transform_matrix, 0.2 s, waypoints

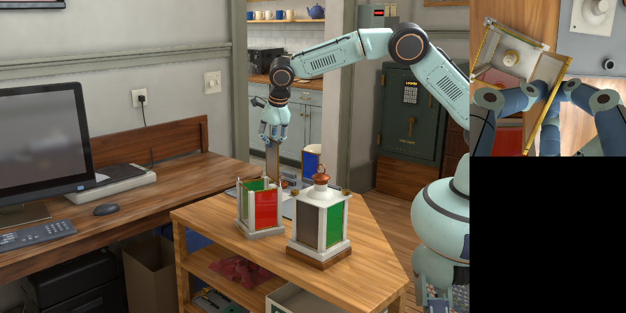R -155 -623 294, -31 -12 -95, -37 93 1, 0, tips 0 -8 145, 6 5 144, -3 5 145. Base. Camera 1260 -651 693, -95 -6 -30, -6 100 -3
matrix: -0.877 -0.372 -0.306 -0.155 -0.353 0.928 -0.116 -0.623 0.327 0.006 -0.945 0.294; gripper: 0.000; thumb: 0.000 -0.008 0.145; index: 0.006 0.005 0.144; middle: -0.003 0.005 0.145
base: 0.000 0.000 0.000

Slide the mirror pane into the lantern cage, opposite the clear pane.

matrix: -0.872 -0.382 -0.308 -0.155 -0.362 0.924 -0.120 -0.622 0.330 0.007 -0.944 0.290; gripper: 0.057; thumb: 0.000 0.030 0.112; index: -0.033 -0.019 0.094; middle: 0.036 -0.021 0.091
